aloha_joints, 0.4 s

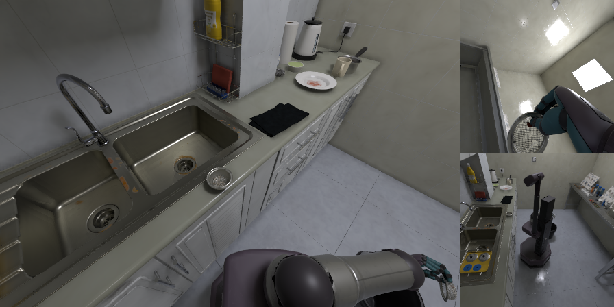R joints 80 109 12 47 10 -107 -72, 127 -651 542, -69 -71 18, 57 -37 74, 0, tips 13 39 125, 19 49 122, 4 51 122, -10 40 66, -21 39 59. Torso joints 451. Base. Head 2 48. Camera 19 154 1335, 67 2 -74, 4 -100 0
[1.390, 1.911, 0.210, 0.823, 0.178, -1.860, -1.264, 0.00, 0.013, 0.039, 0.125, 0.019, 0.049, 0.122, 0.004, 0.051, 0.122, -0.010, 0.040, 0.066, -0.021, 0.039, 0.059, 0.451, 0.000, 0.000, 0.000, 0.036, 0.839]

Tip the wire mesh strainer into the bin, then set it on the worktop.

[1.414, 1.904, 0.268, 0.838, 0.164, -1.871, -1.075, 0.00, 0.019, 0.056, 0.119, 0.019, 0.040, 0.117, 0.004, 0.047, 0.120, -0.010, 0.040, 0.066, -0.021, 0.039, 0.059, 0.451, 0.000, 0.000, 0.000, 0.035, 0.839]
